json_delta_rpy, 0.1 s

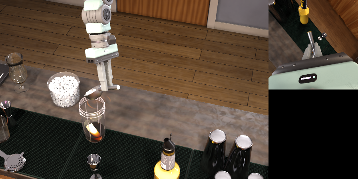R 908 73 323, 43 22 -87, 82 -49 28, 14. Base. Camera 1928 437 1361, -69 -18 -70, -24 97 -1

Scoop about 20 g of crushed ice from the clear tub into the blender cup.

{"arm": {"position": {"x": 1.1, "y": 3.2, "z": 1.5}, "rotation": {"roll": 0.8, "pitch": -0.6, "yaw": 0.6}, "grip": 0.00}}
